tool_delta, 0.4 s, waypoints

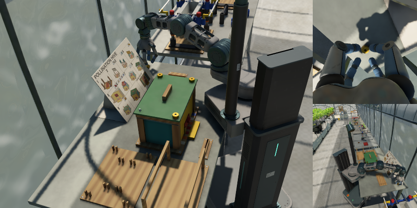R -130 1026 1732, 0 100 0, -98 0 20, 42, tips 0 -31 158, 30 0 158, 0 30 158, -30 0 158. Base. Camera 1061, -4 62 78, 100 7 0

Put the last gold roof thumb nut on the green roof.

R500502515499499500500t500500500i499500500m500500500r500500500 B500500500
